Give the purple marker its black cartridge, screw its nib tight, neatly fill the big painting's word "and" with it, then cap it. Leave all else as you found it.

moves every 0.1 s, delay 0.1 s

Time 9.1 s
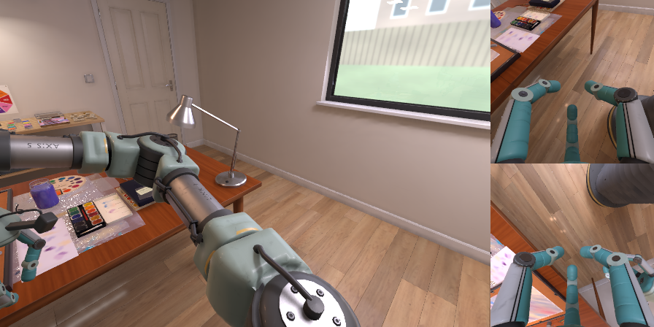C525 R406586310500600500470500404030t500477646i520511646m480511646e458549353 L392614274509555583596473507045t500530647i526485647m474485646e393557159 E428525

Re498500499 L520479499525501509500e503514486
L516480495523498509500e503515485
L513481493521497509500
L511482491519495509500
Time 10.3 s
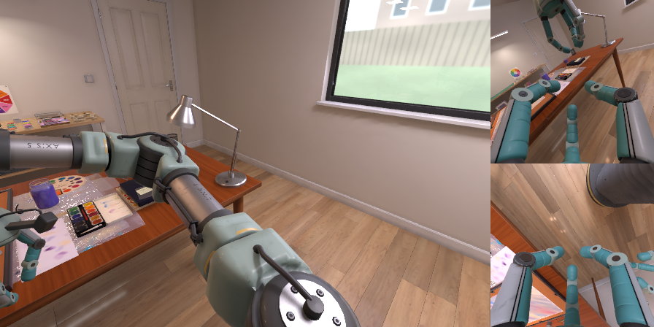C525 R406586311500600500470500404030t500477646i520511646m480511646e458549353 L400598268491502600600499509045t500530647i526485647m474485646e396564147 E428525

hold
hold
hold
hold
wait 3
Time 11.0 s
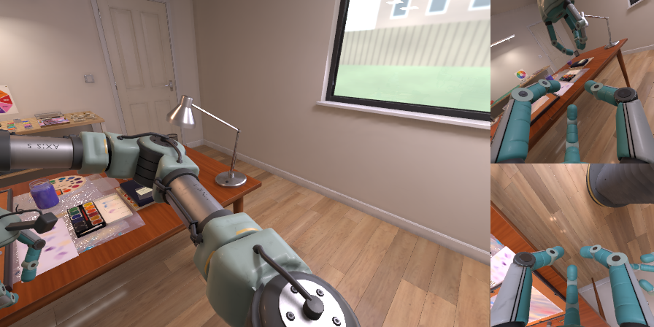C525 R406586311500600500470500404030t500477646i520511646m480511646e458549353 L400598267490500600600500510045t500530647i526485647m474485646e396565147 E428525

hold
E505501
E522506
E551512
E585520
E617528
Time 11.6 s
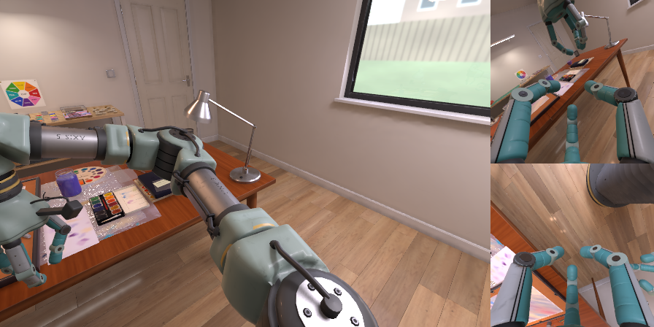C528 R420585324500600500456500410030t500477646i520511646m480511646e478548358 L407597282506500600600500494045t500530647i526485647m474485646e385564164 E437527

E641534
E655537
E658537
E649535
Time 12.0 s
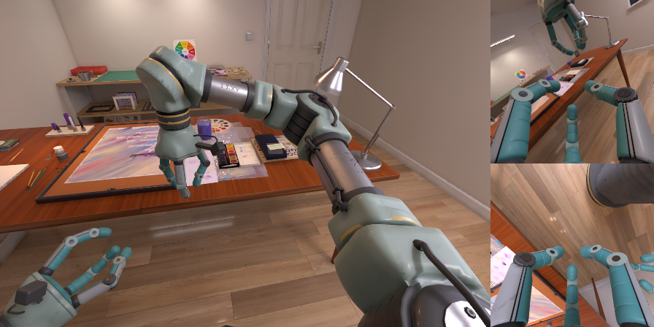C535 R477583353500600500418500443030t500477646i520511646m480511646e544546353 L445595322554500584584500446045t500530647i526485647m474485646e368561230 E466534

E628530
E598523
E561514
hold
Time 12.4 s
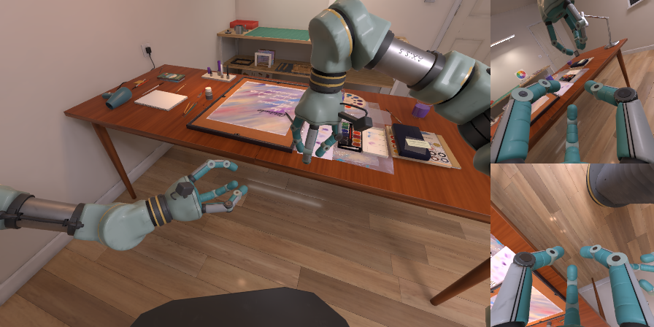C542 R545580348500600500400500495030t500477646i520511646m480511646e602543314 L502592339590500544544500410045t500530647i526485647m474485646e388559301 E498541

hold
hold
hold
hold
hold
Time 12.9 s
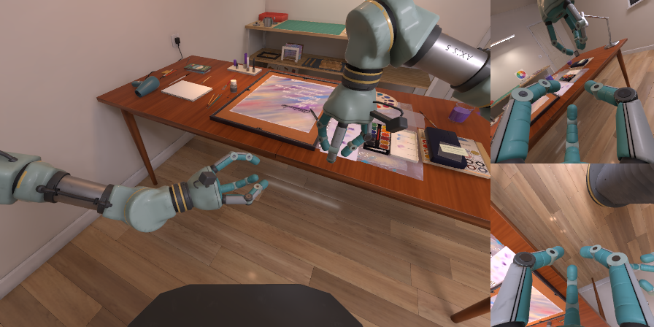C543 R550580346500600500400500499030t500477646i520511646m480511646e606543310 L507592339592500540540500408045t500530647i526485647m474485646e391559306 E500542

hold
B500499498
B501497493
B502494487
B503492481
B504489476
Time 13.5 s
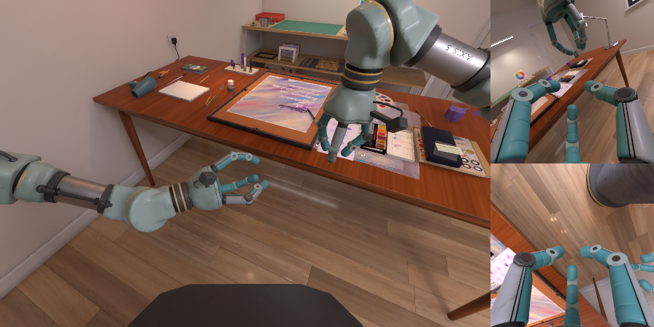C543 R550580346500600500400500499030t500477646i520511646m480511646e606543310 L507592339592500540540500408045t500530647i526485647m474485646e392559306 E500542

B505487470
B506484465
B506482459
R501499498 B506479454
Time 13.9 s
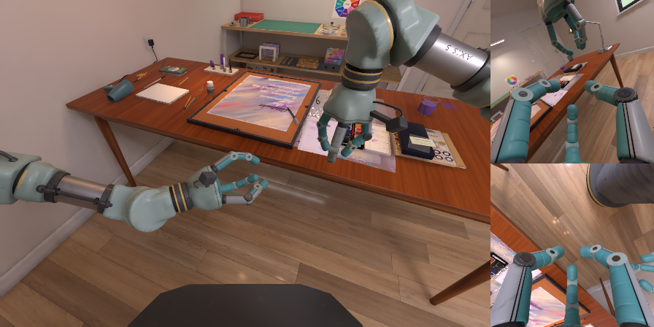C543 R550580346500600500400500499030t500477646i520511646m480511646e606543310 L507592339592500540540500408045t500530647i526485647m474485646e391559306 E500542

B507477449
B508475445
B509473440
B509471436
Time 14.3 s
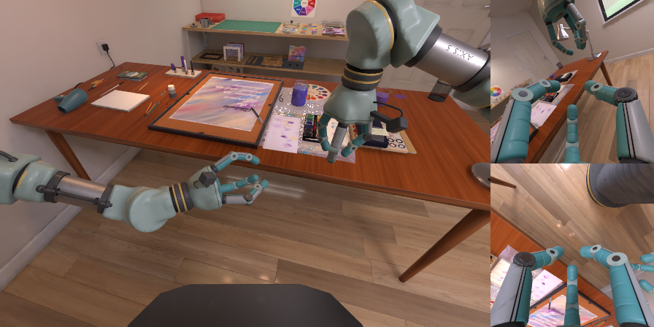C543 R550580346500600500400500499030t500477646i520511646m480511646e606543310 L507592339592500540540500408045t500530647i526485647m474485646e391559306 E500542

B509469431
B510468428
B510466424
B511464421
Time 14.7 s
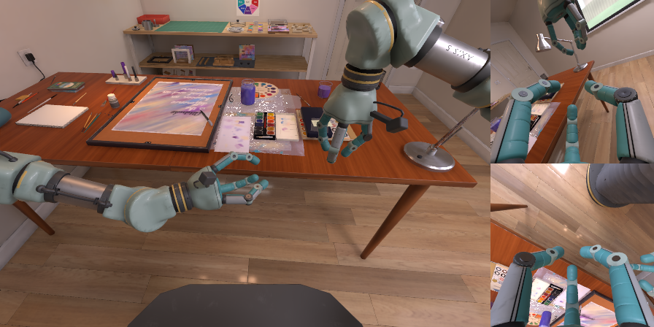C543 R550580346500600500400500499030t500477646i520511646m480511646e606543309 L507592339592500540540500408045t500530647i526485647m474485646e391559305 E500542

B510463418
B511462415
B511461413
L501498498 B512459411
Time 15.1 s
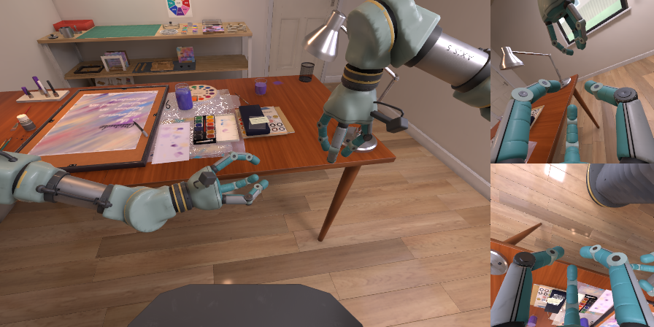C543 R550580346500600500400500499030t500477646i520511646m480511646e606543309 L507592339592500540540500408045t500530647i526485647m474485646e391558305 E500542

B511459410
B512458408
B512458407
B512458407
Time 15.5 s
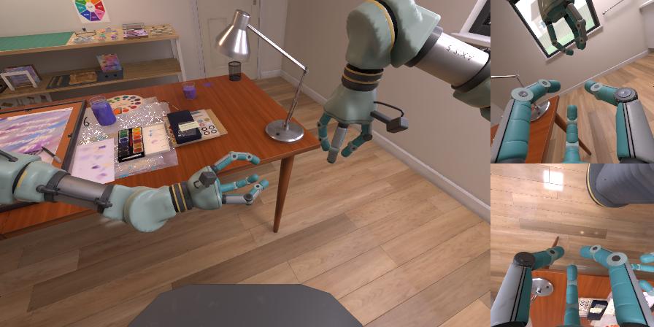C543 R550580346500600500400500499030t500477646i520511646m480511646e606543309 L507592339592500540540500408045t500530647i526485647m474485646e391558305 E500542

B511458407
B511458407
B512458407
B512459408
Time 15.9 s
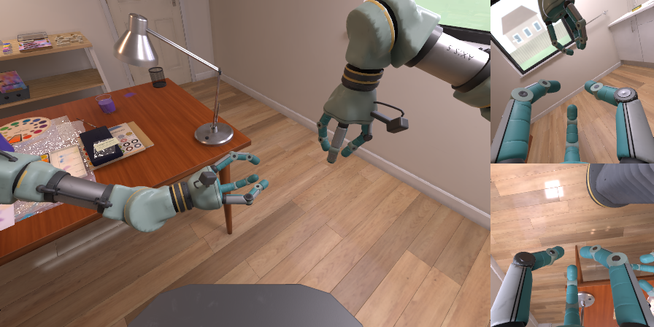C543 R550580346500600500400500499030t500477646i520511646m480511646e606543309 L507592339592500540540500408045t500530647i526485647m474485646e391558305 E500542

B512459410
B511460411
B511461413
B511462415
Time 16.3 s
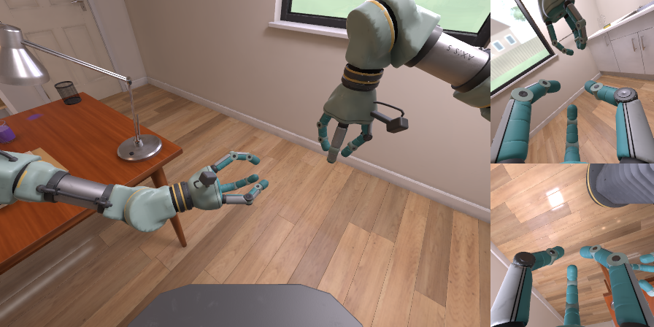C543 R550580346500600500400500499030t500477646i520511646m480511646e606543309 L507592339592500540540500408045t500530647i526485647m474485646e391558305 E500542

B511463419
B510464422
B510466425
B510468428
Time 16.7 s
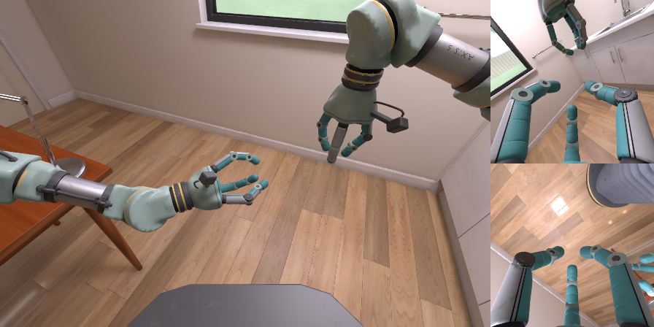C543 R550580346500600500400500499030t500477646i520511646m480511646e606543309 L507592339592500540540500408045t500530647i526485647m474485646e391558305 E500542

B509470432
B509471436
B508473440
B508475445
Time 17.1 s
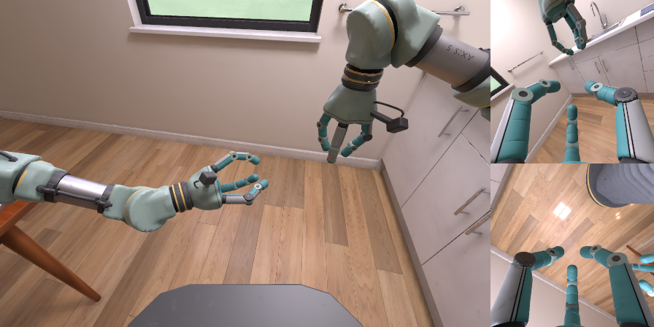C543 R550580346500600500400500499030t500477646i520511646m480511646e606543309 L507592339592500540540500408045t500530647i526485647m474485646e391558305 E500542

B507477450
B507480455
B506482460
B505485465
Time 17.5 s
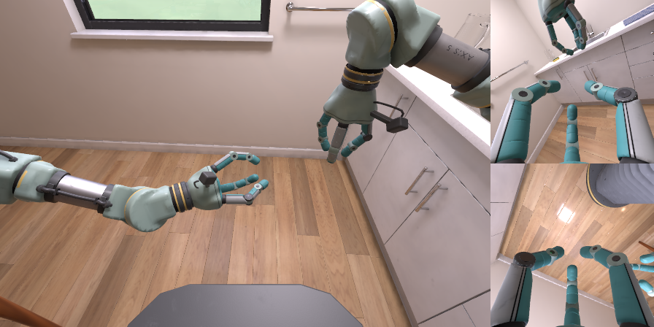C543 R550580346500600500400500499030t500477646i520511646m480511646e605543309 L506592339592501540540500408045t500530647i526485647m474485646e391558305 E500542

B504487471
B504490476
B503492482
B502495488
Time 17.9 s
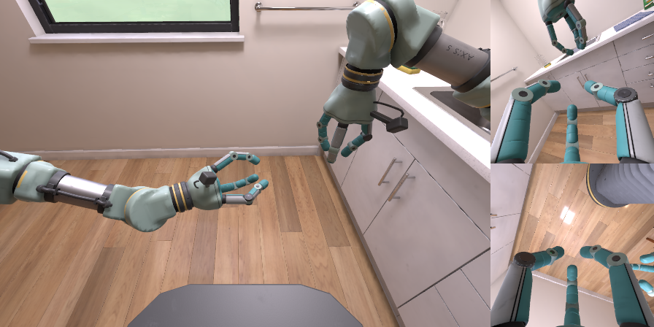C543 R550580346500600500400500499030t500477646i520511646m480511646e606543310 L506592339592500540540500408045t500530647i526485647m474485646e391559306 E500542

B501497494
hold
B502501501
B505502503
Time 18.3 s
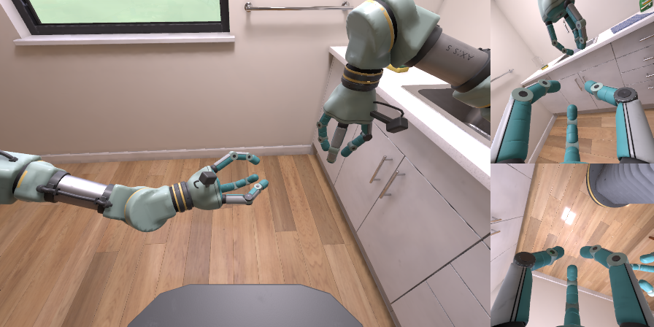C543 R550580346500600500400500499030t500477646i520511646m480511646e606543310 L507592339592500540540500408045t500530647i526485647m474485646e391559306 E500542

B508502504
B510502506
B512503507
B515504508
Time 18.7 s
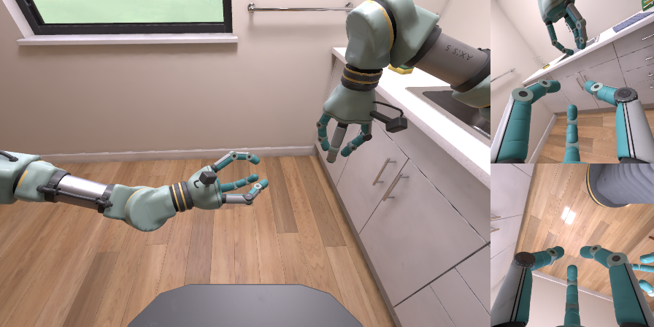C543 R550580346500600500400500499030t500477646i520511646m480511646e606543310 L507592339592500540540500408045t500530647i526485647m474485646e391559306 E500542

B517505509
B520506511
B522506513
B524506514
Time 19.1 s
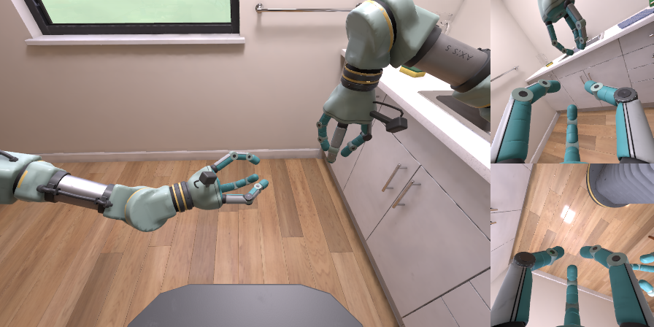C543 R550580346500600500400500499030t500477646i520511646m480511646e606543310 L507592339592500540540500408045t500530647i526485647m474485646e391559306 E500542

B526507515
B529508516
B532509517
B533509519
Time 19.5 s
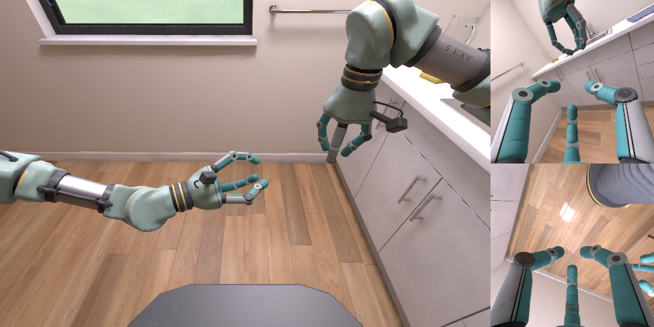C543 R550580346500600500400500499030t500477646i520511646m480511646e605543310 L506592339592500540540500408045t500530647i526485647m474485646e391559306 E500542

B535510520
B537510521
B540511522
B542512524
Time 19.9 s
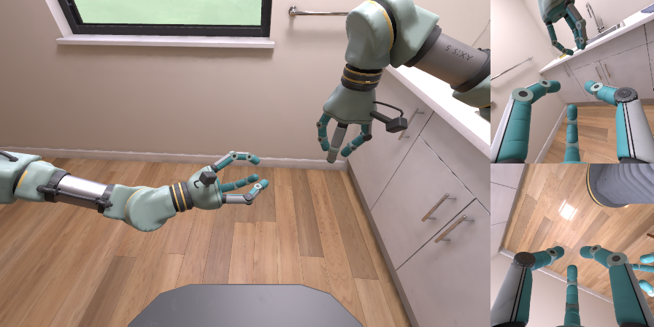C543 R550580346500600500400500499030t500477646i520511646m480511646e604543313 L507592339592500540540500408045t500530647i526485647m474485646e390559307 E500542

B544513525
B545513525
B547513526
B549514527
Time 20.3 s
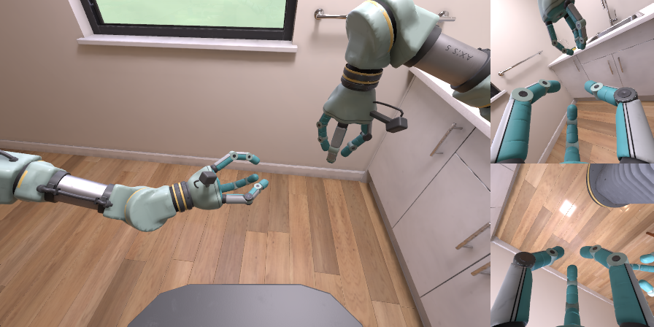C543 R550580346500600500400500499030t500477646i520511646m480511646e604543313 L507592339592500540540500408045t500530647i526485647m474485646e390559307 E500542

B550514529
B552515529
B553515530
B555516531
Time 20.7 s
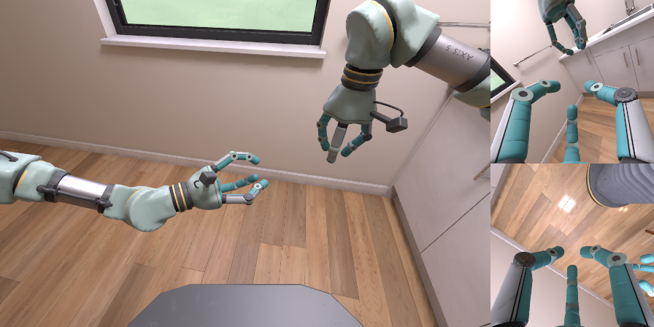C543 R550580346500600500400500499030t500477646i520511646m480511646e606543310 L507592339592500540540500408045t500530647i526485647m474485646e391559306 E500542

B556516532
B558517532
B558517533
B559518534
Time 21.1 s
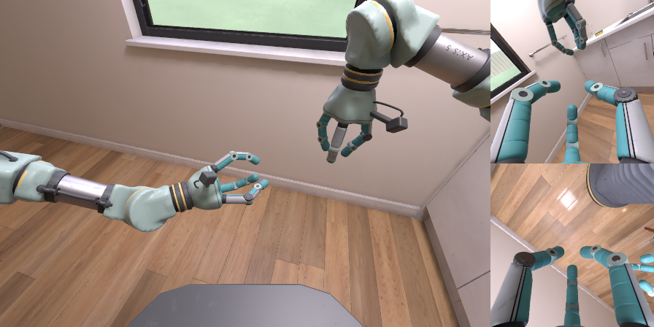C543 R550580346500600500400500499030t500477646i520511646m480511646e606543310 L507592339592500540540500408045t500530647i526485647m474485646e391559306 E500542

B560518534
B562518534
B562518535
B563518536
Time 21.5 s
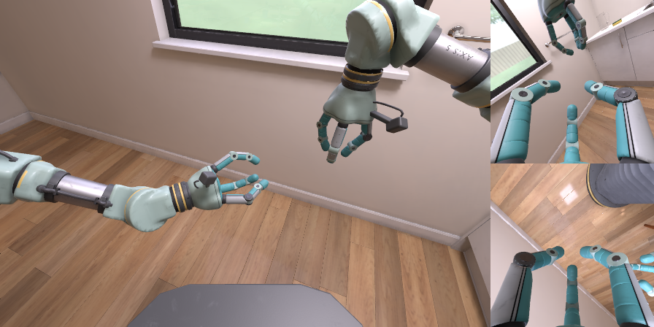C543 R550580346500600500400500499030t500477646i520511646m480511646e606543310 L507592339592500540540500408045t500530647i526485647m474485646e391559306 E500542

B563519536
B564519536
B565519536
B565519537
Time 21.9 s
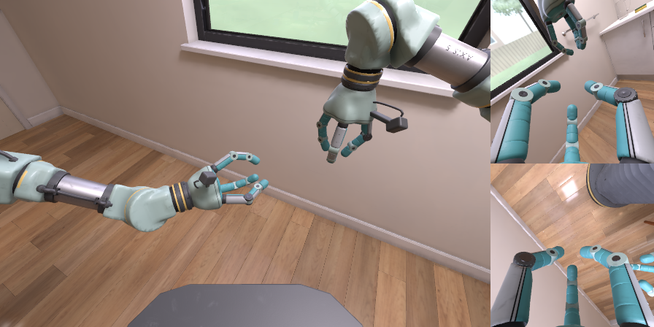C543 R550580346500600500400500499030t500477646i520511646m480511646e605543310 L506592339592501540540500408045t500530647i526485647m474485646e391559306 E500542

B565519537
B565519537
B565519537
B565520537
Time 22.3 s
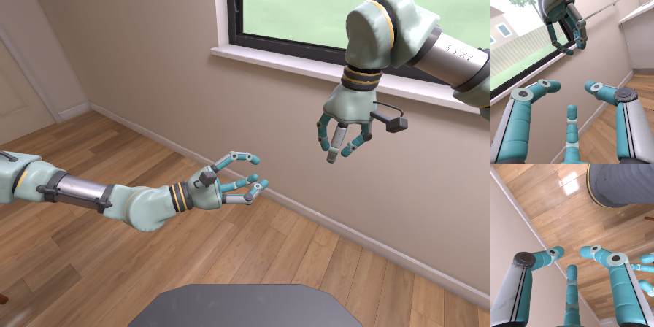C543 R550580346500600500400500499030t500477646i520511646m480511646e606543310 L507592339592500540540500408045t500530647i526485647m474485646e391559306 E500542

B565519537
B565519536
B565519536
B564519536
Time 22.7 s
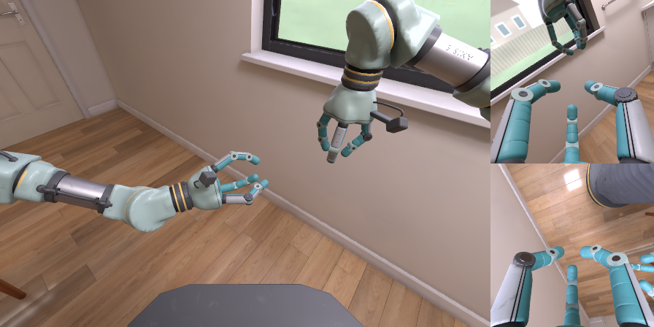C543 R550580346500600500400500499030t500477646i520511646m480511646e606543309 L507592339592500540540500408045t500530647i526485647m474485646e391558306 E500542

B564519536
B563518536
B563518535
B561518535
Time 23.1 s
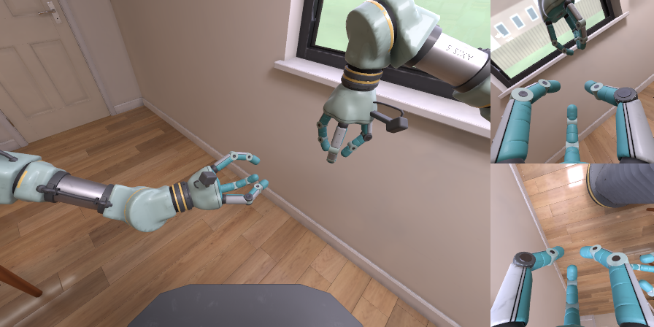C543 R550580346500600500400500499030t500477646i520511646m480511646e606543310 L507592339592500540540500408045t500530647i526485647m474485646e391559306 E500542

B561518534
B559518534
B559517533
B557517533
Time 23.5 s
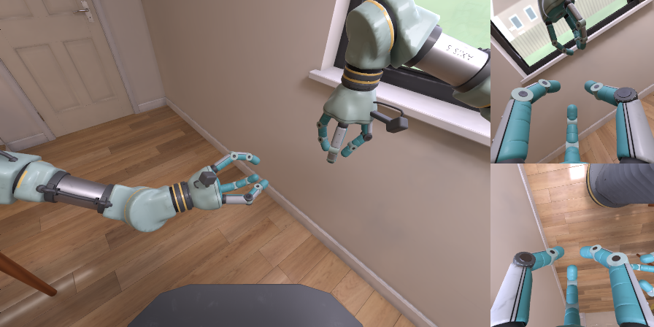C543 R550580346500600500400500499030t500477646i520511646m480511646e606543309 L507592339592500540540500408045t500530647i526485647m474485646e391558305 E500542

B556516532
B555516531
B554515530
B552515529
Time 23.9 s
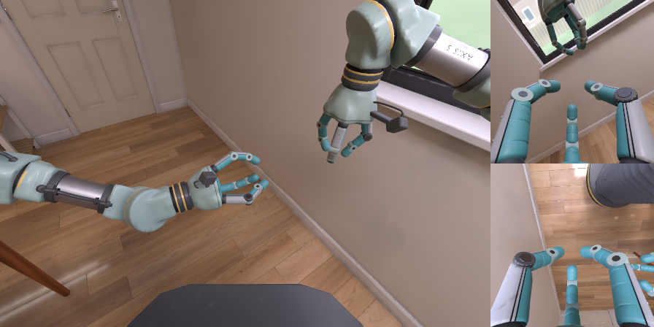C543 R550580346500600500400500499030t500477646i520511646m480511646e606543309 L507592339592500540540500408045t500530647i526485647m474485646e391558305 E500542

B550514528
B549514527
B548514527
B546513526
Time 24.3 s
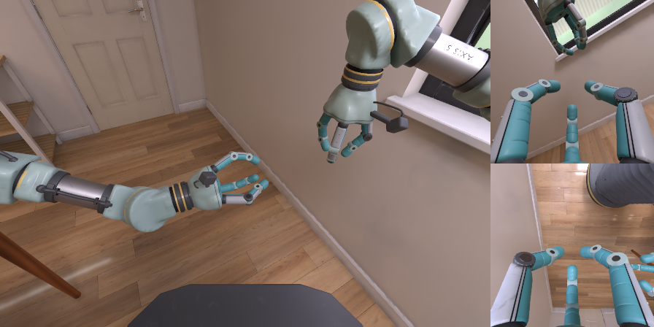C543 R550580346500600500400500499030t500477646i520511646m480511646e606543309 L507592339592500540540500408045t500530647i526485647m474485646e391558305 E500542

B544512525
B542512524
B540511522
B538511521
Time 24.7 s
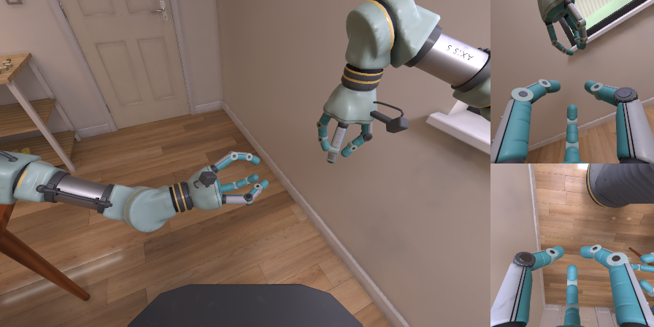C543 R550580346500600500400500499030t500477646i520511646m480511646e606543309 L507592339592500540540500408045t500530647i526485647m474485646e391558305 E500542

B535510520
B533510519
B531508518
B530508517
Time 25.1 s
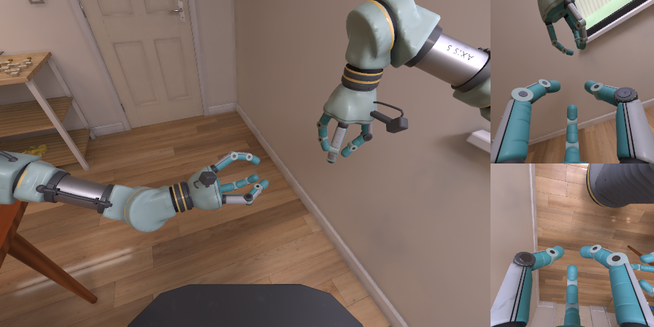C543 R550580346500600500400500499030t500477646i520511646m480511646e606543309 L507592339592500540540500408045t500530647i526485647m474485646e391558305 E500542

B527507515
B525507513
B522506512
B520506512
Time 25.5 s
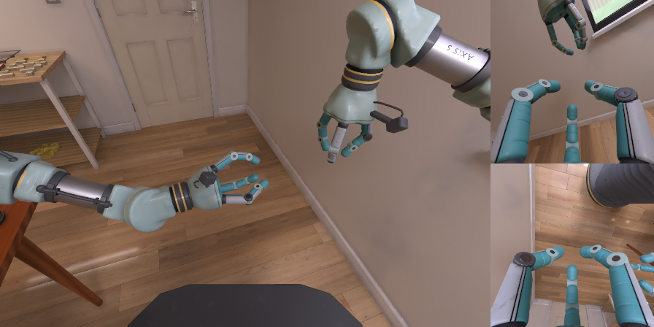C543 R550580346500600500400500499030t500477646i520511646m480511646e606543309 L507592339592500540540500408045t500530647i526485647m474485646e391558305 E500542

B518505510
B516504509
B513503507
B510503506
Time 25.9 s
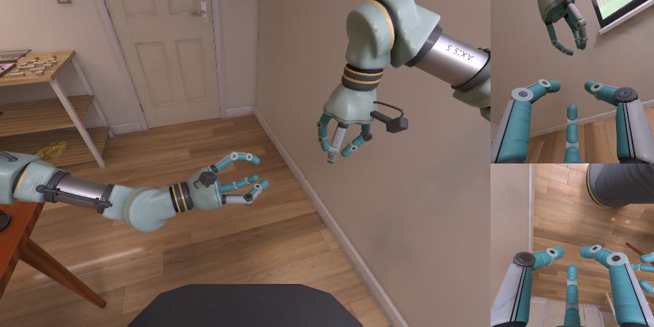C543 R550580346500600500400500499030t500477646i520511646m480511646e606543309 L507592339592500540540500408045t500530647i526485647m474485646e391558305 E500542

B507502504
B505501503
hold
hold
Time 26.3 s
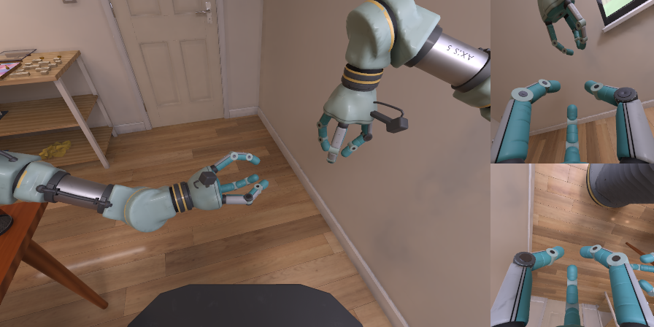C543 R550580346500600500400500499030t500477646i520511646m480511646e606543309 L507592339592500540540500408045t500530647i526485647m474485646e391558305 E500542

hold
hold
hold
hold
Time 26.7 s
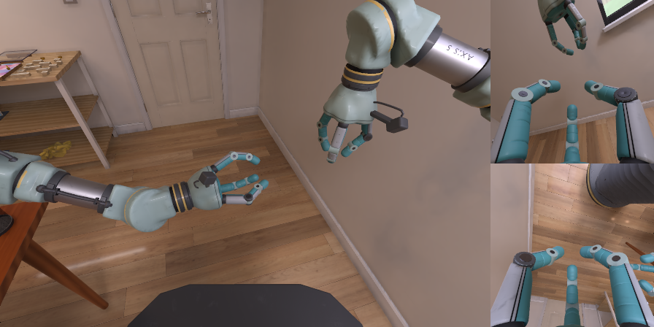C543 R550580346500600500400500499030t500477646i520511646m480511646e606543310 L507592339592500540540500408045t500530647i526485647m474485646e391559306 E500542

B502500501
B506500505
B512500511
B519501516
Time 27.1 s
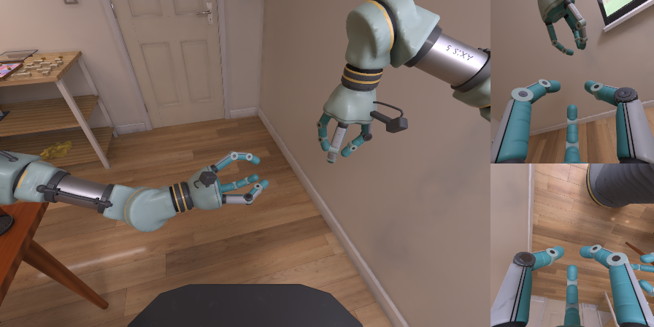C542 R550580346500600500400500499030t500477646i520511646m480511646e606543310 L507592339592500540540500408045t500530647i526485647m474485646e391559306 E500542

B526502521
B533502526
B538502532
B543502536
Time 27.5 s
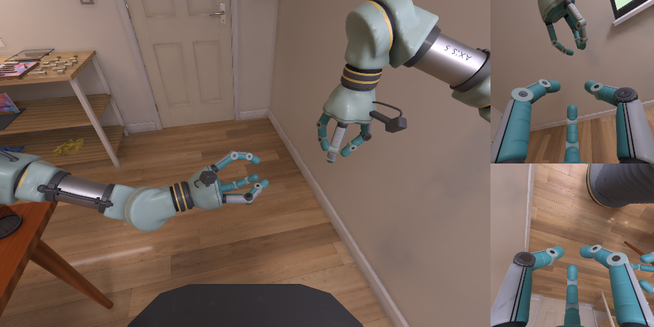C542 R550580347500600500400500499030t500477646i520511646m480511646e605543311 L507592340592500540540500408045t500530647i526485647m474485646e391559306 E500542

B547503539
B551503542
B554504545
B557504548
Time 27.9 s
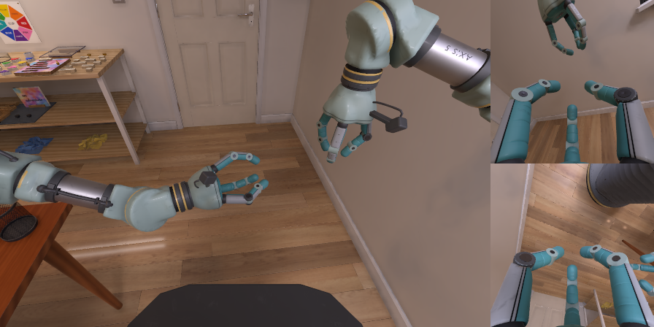C543 R550580346500600500400500499030t500477646i520511646m480511646e605543310 L506592339592500540540500408045t500530647i526485647m474485646e391559306 E500542

B559505550
B561504551
B561505551
B561504550
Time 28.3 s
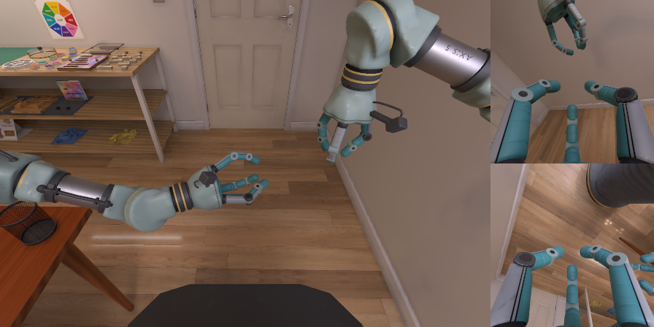C543 R550580346500600500400500499030t500477646i520511646m480511646e606543310 L506592339592500540540500408045t500530647i526485647m474485646e391559306 E500542

B560505550
B558504549
B555504547
B552503544
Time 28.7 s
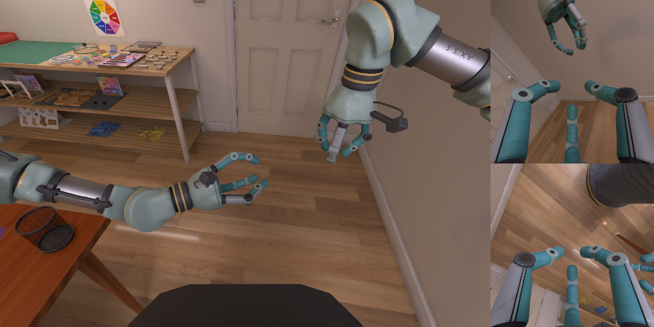C543 R550580346500600500400500499030t500477646i520511646m480511646e605543309 L506592339592501540540500408045t500530647i526485647m474485646e391558305 E500542

B549503541
B545503537
B540503533
B535502529
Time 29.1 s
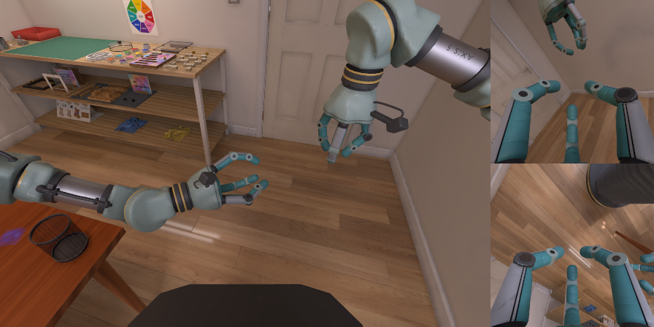C543 R550580346500600500400500499030t500477646i520511646m480511646e606543309 L507592339592500540540500408045t500530647i526485647m474485646e391558305 E500542

B529501524
B522501518
B516501513
B509500508
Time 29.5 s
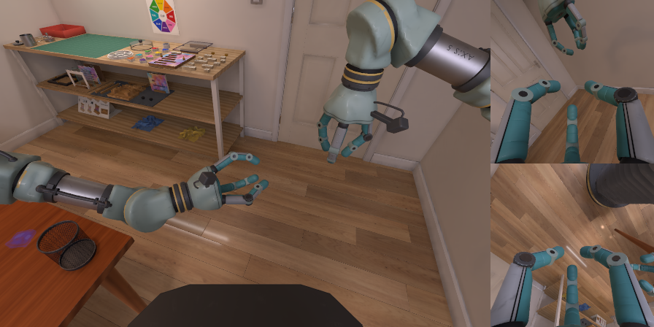C543 R550580345500600500400500499030t500477646i520511646m480511646e606543309 L507592338592500540540499408045t500530647i526485647m474485646e391558305 E500542

hold
hold
hold
hold
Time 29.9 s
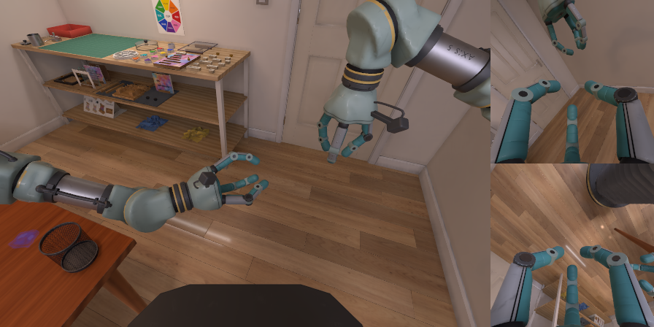C543 R550580346500600500400500499030t500477646i520511646m480511646e606543309 L507592338592500540540500408045t500530647i526485647m474485646e391558305 E500542

hold
hold
hold
hold
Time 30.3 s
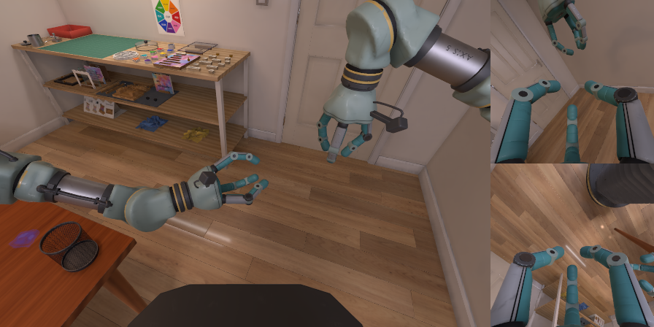C543 R550580346500600500400500499030t500477646i520511646m480511646e606543310 L507592339592500540540500408045t500530647i526485647m474485646e391559306 E500542

hold
B501499501
B504498504
B507495508
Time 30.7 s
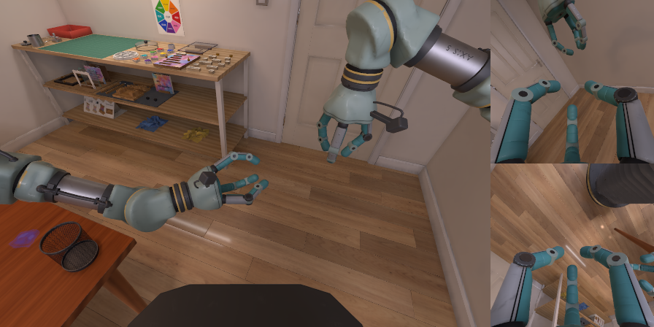C543 R550580346500600500400500499030t500477646i520511646m480511646e606543310 L507592339592500540540500408045t500530647i526485647m474485646e391559306 E500542

B510493513
B513490517
B517489520
B521487524
